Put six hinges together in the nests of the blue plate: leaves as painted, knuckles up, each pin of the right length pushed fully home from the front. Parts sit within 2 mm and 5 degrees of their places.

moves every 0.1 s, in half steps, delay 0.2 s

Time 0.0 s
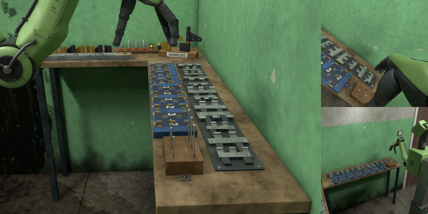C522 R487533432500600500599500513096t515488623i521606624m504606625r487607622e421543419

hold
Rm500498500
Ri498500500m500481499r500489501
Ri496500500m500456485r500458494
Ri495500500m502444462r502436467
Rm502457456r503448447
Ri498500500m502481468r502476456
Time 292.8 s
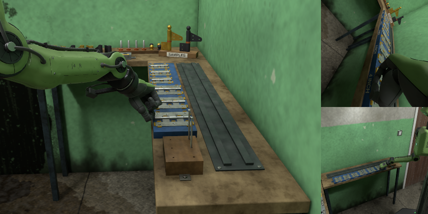C522 R490595466549587490521500598000t517539606i520551608m506544568r490541561e425530389

R502472461505484482500t500494501i499508500m500500504r500500504
R517474432510472467500t500491502i498512500m500500506r500499505
R531478410516460456500i498511500m500500502
R533474402515452454500t500496500m500500502r500500502
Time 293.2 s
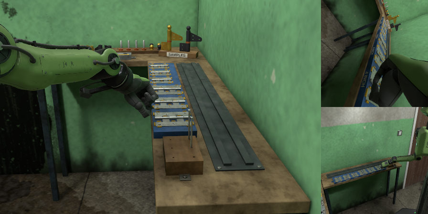C522 R491589459562579500508494600001t517535607i519558608m506543572r490540564e424527376

R532468404512448456500m500500501
R532464404511446458500m500500502
R533460402509446462500
R532458399506448463500
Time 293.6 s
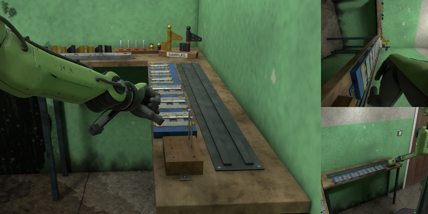C522 R498581439577554534467488594008t517531607i518564608m506543574r490540566e435512354

R533456398505452464500
R529458407505460469500
R524460420507468474500
R519466438507478479500
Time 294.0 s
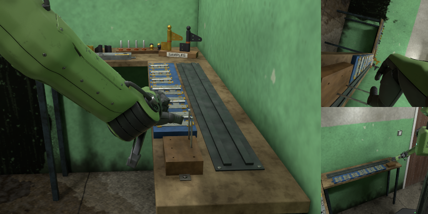C522 R504570418570533563434497575008t517531607i518564608m506543574r490540566e447498346

R512474456504486484500
R507486479503492490500
hold
hold
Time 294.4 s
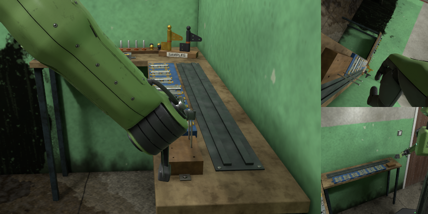C522 R507564408565522573425503566008t517531607i518564608m506543574r490540566e451494346

R499502502
hold
hold
R499508506500504500500
R499516515500508500500
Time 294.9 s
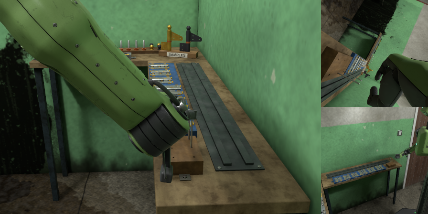C522 R507564408565522573425504566008t517531607i518564608m506543574r490540566e450494346

R500526522500514500500
R500532527500518500500
R499534531500518500500
R503530533500518500500
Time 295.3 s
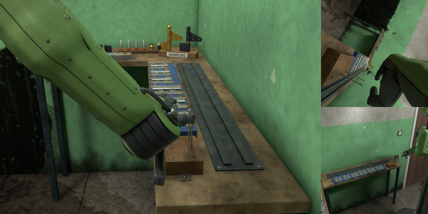C522 R507569412572522566432503573008t517531607i518564608m506543574r490540566e447500348

R507522526499514502500
R510514519499510502500
R516510517500508500500
R521508516500508500500
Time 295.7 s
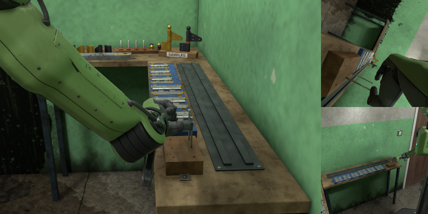C522 R509575418579522557441503581008t517531607i518564608m506543574r490540566e444505352

R519504515500508500500
R518502514500506500500
R513500509500504500500
R511498506
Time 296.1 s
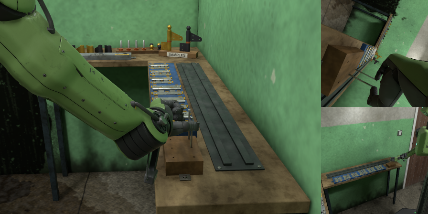C522 R513576421582522553445503583008t517531607i518564608m506543574r490540566e444508355

R505500503500502500500
hold
hold
Rt500504500i500496500
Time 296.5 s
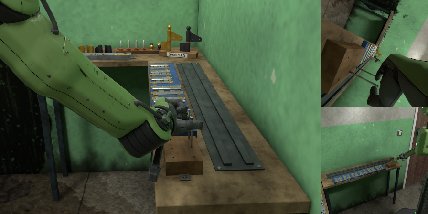C522 R514576422583522552446503584008t517531607i518564608m506543574r490540566e444508356

Rt500505500
Ri500496500
Ri500495500
hold
Rt500501500i500495500
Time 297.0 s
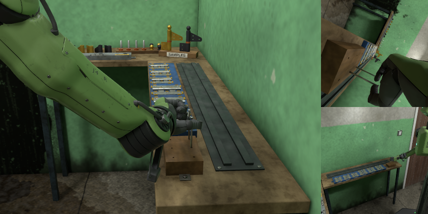C522 R514576422583522552446503584002t517535607i518561608m506543574r490540566e444508356

Rt500501500i500495500
Rt500502500i500495500
Rt500503500
Ri500497499
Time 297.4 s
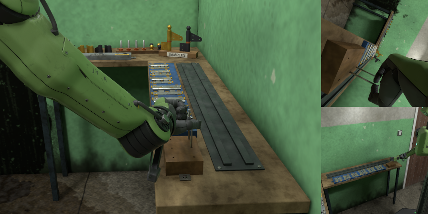C522 R514576422583522552446503584000t517537607i519555608m506543574r490540566e444508356

Rt500504499
Rt500500499i500499499
Rt501504497i501495497m500500499r500500499
Rt501508495i502491494m500500497r500500497
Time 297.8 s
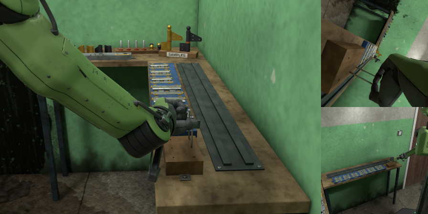C522 R514576422583522552446503584000t517539607i519553609m506543574r490540566e444508356

Rt502512493i503488492
Rm500500497r500500497
Rm500500497r500500497
Rm500500497
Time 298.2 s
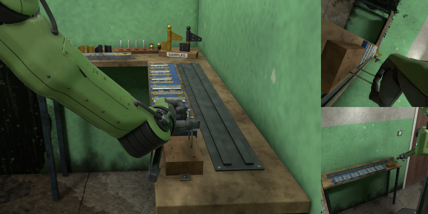C522 R514576422583522552446503584000t518539606i519552608m507544572r490540563e444508356

Rm500500497r500500497
R500498500
R500492500500498500500m500500497r500501497
R500484500500494500500
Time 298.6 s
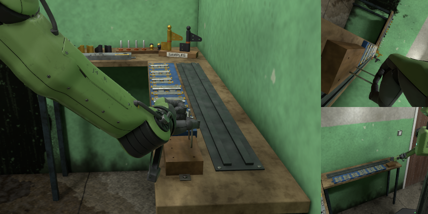C522 R514576422583522552446503584000t518539606i519552608m507544568r490540560e444508356

R500476500500492500500
R500470500500488500500m500500497r500501498
R498464499500486500500
R497464501501486503500
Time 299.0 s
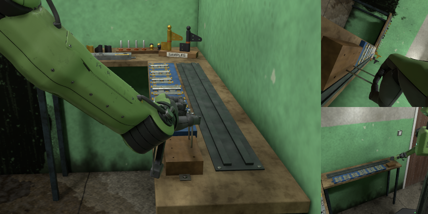C522 R514572422580522556442503581000t518539606i519552608m507544566r490541558e447504353

R493468510503488515500m500501499r500501499
R485474519506494532500
R479488532507506551500
R475502543510518568500
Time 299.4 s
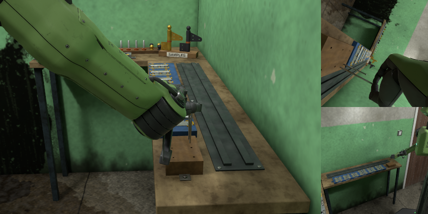C522 R513565423572527564435497576000t518539606i519552608m507544563r490543556e451498350

R477512549509528574500
R482516547509534573500
R485520546510538571500
R488520544511542569500
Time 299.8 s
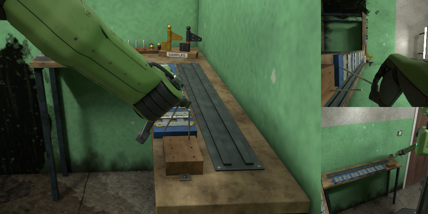C522 R508567432560557556458463583000t518539606i519552608m507545563r490543555e450500351

R493520544512546567500
R496520543513548566500
R496520543514550564500
R497518541515550562500
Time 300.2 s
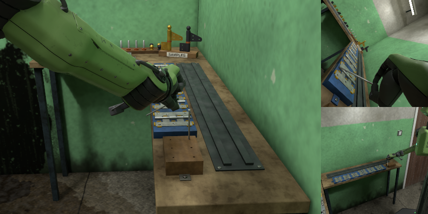C522 R505573442541579546510446584000t518539606i519552608m507545563r490543555e446507355

R496518538516552560500
R497518537517554558500
R496516538518556557500
R495516536518556557500
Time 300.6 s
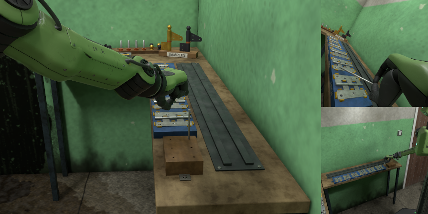C522 R503577450518588545563455563000t518539606i519552608m507545563r490543555e441514361

R491514534519558555500
R490514533520558553500
R488514532519560550500
R484514530519562550500
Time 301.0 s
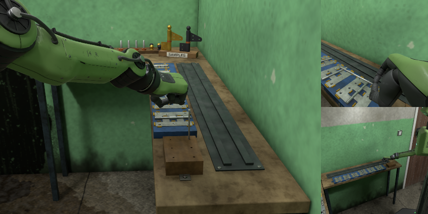C522 R501580458502585553596483522000t518539606i519552608m507545563r490543555e437521370

R482512529517562550500
R480512526518562548500
R477512526517564545500
R473512526515566544500
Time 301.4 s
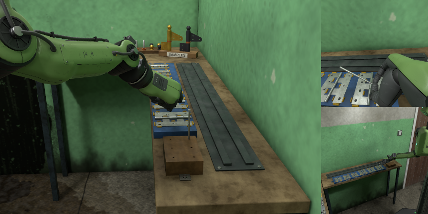C522 R498583465499576565595521477000t518539606i519552608m507545563r490543555e433526381

R470512527515568544500
R466512525514570543500
R462512525511570540500
R458512528509568539500
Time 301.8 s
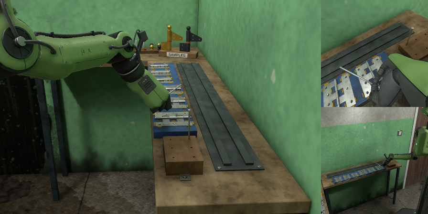C522 R492585471510569572560553441000t518539606i519552608m507545563r490543555e429530393

R458510528507562533500
R462508525504554527500
R469506520502540522500
R477504517502528514500
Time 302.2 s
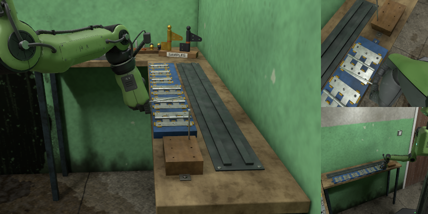C522 R484588477526569568510568427000t518539606i519552608m507545563r490543555e425531405

R488502510501514507500
R496500503499504502500
hold
R500500500500500500500
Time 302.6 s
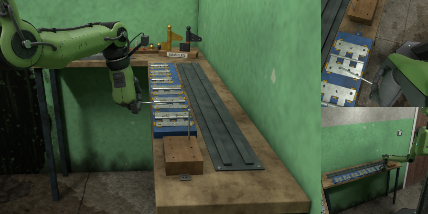C522 R480589479532571563491569428000t518539606i519552608m507545563r490543555e424531410

B500500501
B499500511
B498500529
R499498502 B496500546
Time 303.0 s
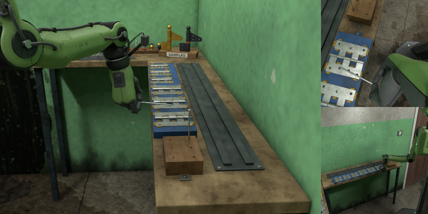C522 R480589481531571563491568428000t518539606i519552608m507545563r490543555e424531410

R498498504 B495500555
B495500554
R498500499 B497500545
B498500528
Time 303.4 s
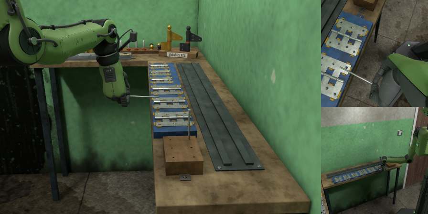C522 R467588496521571567503569427000t518539606i519552608m507545563r490543555e423531418

hold
R503500499
R501500498
hold
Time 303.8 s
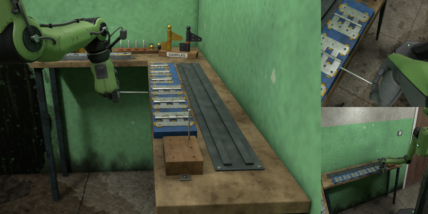C522 R462588501518571568506568427000t518539606i519552608m507545563r490543555e422531421

hold
hold
R502512496505500498500
R505522494509500496500
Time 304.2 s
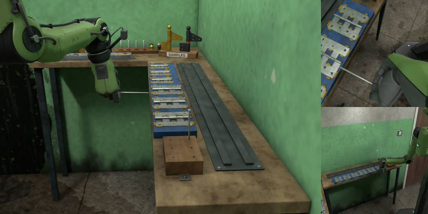C522 R462588501518571568506568427000t518539606i519552608m507545563r490543555e422531420

R508526493509500496500
R507526495506500497500
R508522497
R507514499
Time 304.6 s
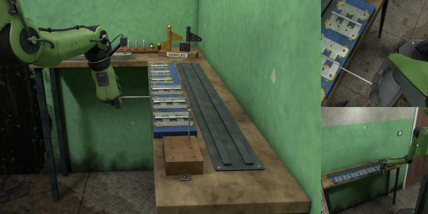C522 R464594500520566572508572432000t518539606i519552608m507545563r490543555e422532417

R506508501
R504506500
hold
hold
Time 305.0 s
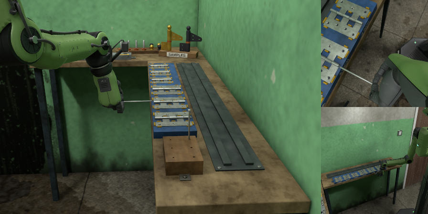C522 R465596500520566572508572432000t518539606i519552608m507545563r490543555e422532418

Rt501511494
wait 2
R501500498497500501500
R503502499495500502500
R504502500
R506500501497500501500
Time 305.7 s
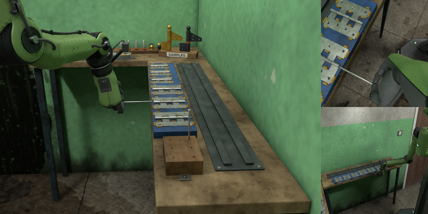C522 R465596499520567572508572431000t518539606i519552608m507545563r490543555e423531419

R511498501496500500500
R512498502496500500500
R508500502
R503500499
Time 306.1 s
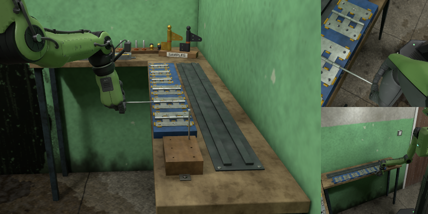C522 R467596500520569569508569428000t518539606i519552608m507545563r490543555e424531421

hold
hold
R509500500496500500500
R518500500493500501500
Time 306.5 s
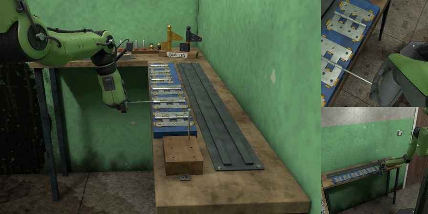C522 R468596499520570569508569428000t518539606i519552608m507545563r490543555e425531421

R529498504491500500500
R537500503488500498500
R541498503487500500500
R541498503487500500500
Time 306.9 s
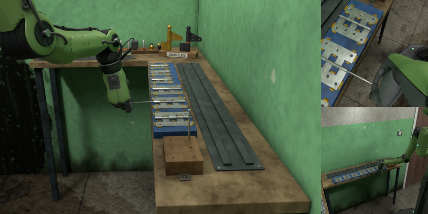C522 R474597500520574564508564423000t518539606i519552608m507545563r490543555e429529426

R538498502489500499500
R531498501494500499500
R522498500496500500500
R513498500
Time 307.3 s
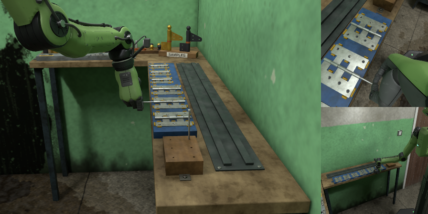C522 R482597500521579558509557419000t518539606i519552608m507545563r490543555e434526432

R506500501498500499500
hold
hold
hold
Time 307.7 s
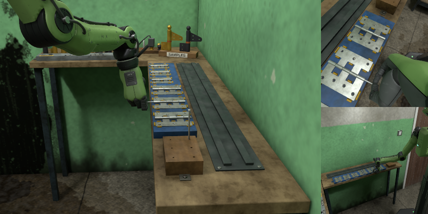C522 R483597500521580557509556418000t518539606i519552608m507545563r490543555e435525434

Rt500506497i501494496
Rt501500500i500499500
Rt500498500i500501500
Rt500497500i500503500
Rt500496500i500505500
Rt500493501i499509500m500499503r500499503
Rt500496500m500499506r500498506
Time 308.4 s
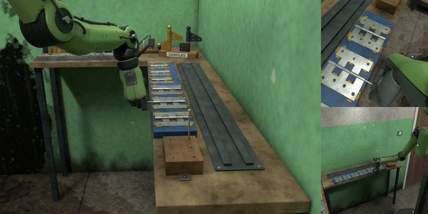C522 R483597500521580557509556418000t518537606i519554608m507545563r490543555e435525433

Rm500500507r500497507
Rm500500506r500498506
Rm500500506r500499505
R499498497r500500503
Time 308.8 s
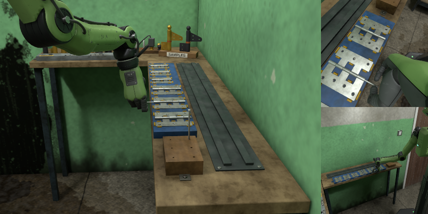C522 R483597500521580557509556418006t518532607i518562608m507544569r490540562e435525433

R500492496498500499500
R500486491496500500500
R501478485496500500500
R500476482494492499500t500505500i501494500r500500501
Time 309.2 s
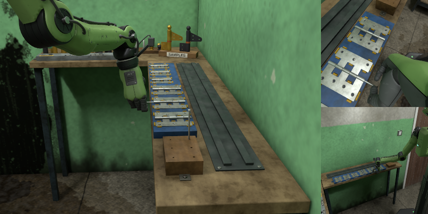C522 R483595500521580556509556417006t518532606i518562608m507544574r490540565e436525432

R499478481495478497500
R502482483494458495500
R505486487490436493500i500494500
R507490490489424492500i500495500
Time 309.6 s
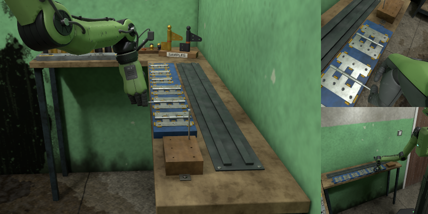C522 R483591496516582555519552417000t518536606i519557608m507544574r490540566e436527426

R505492494488420489500t500501500i500495499
R505492496486420488500t500502500
R505492496484422487500t500504500
R501492498485422485500t500504500i500499500
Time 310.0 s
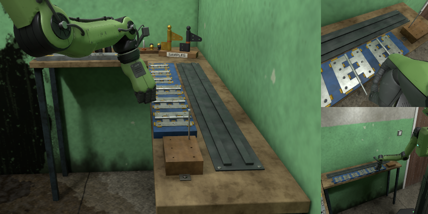C522 R484589493491587549566542437000t518537606i519552608m507544574r490540566e438527419

R499494497486422484500t500505500
R498496499485422481500t501502498i501497498m499500499r500500499
R499496502485422481500m500500497r500500497
R496496503484424478500t501502498
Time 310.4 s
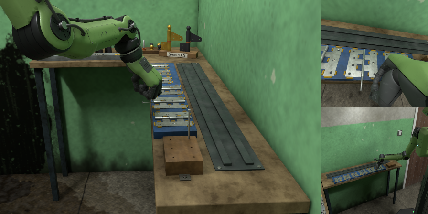C522 R484587492479593529594527482000t517541607i519552609m507544574r490540566e439527415

R495498506486424475500t500502499m500500497r500500497
R493500510487424473500m500500497r500501498
R490500511489426469500r500501498
R488498514490426468500r500501498
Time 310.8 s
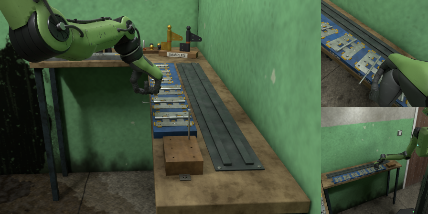C522 R483587492488599504590509542000t518540606i520551607m506544570r490540563e438527411

R485500515491428466500
R484502514490430463500
R485502515487432460500i500498499
R485500515486436459500
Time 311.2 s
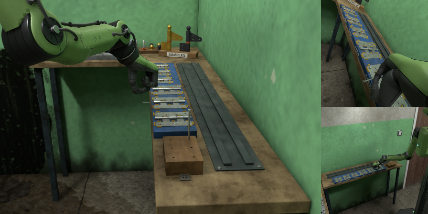C522 R482587495510599497561496579000t518540606i520551607m507544569r490541561e435529408

R489500512484442462500
R493498510484454467500
R496498507486466475500t500502499
R498500504490480484500
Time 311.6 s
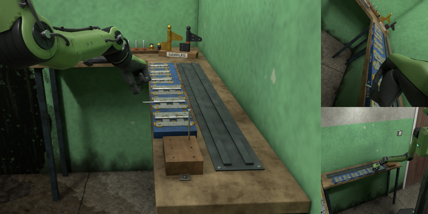C522 R480587498541591497518495598000t518540606i519551608m507544569r490541561e432530408

R499500502495492493500
R500500500498498499500
hold
Rt500501499
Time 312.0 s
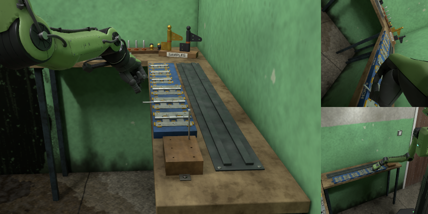C522 R481586498550587498504500600000t517540606i519551608m507544569r490541561e431530409

R497504501
R494512499500498500500i500499499
R491522500500496500500
R489532499500496500500
R491532500
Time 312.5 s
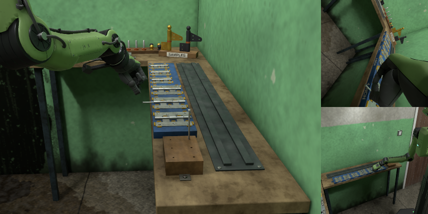C522 R480589498550587498503500600000t517539606i519551607m507544569r490541561e430530409

R497526501500498500500
R502520501
R506516501
R509510500500502500500
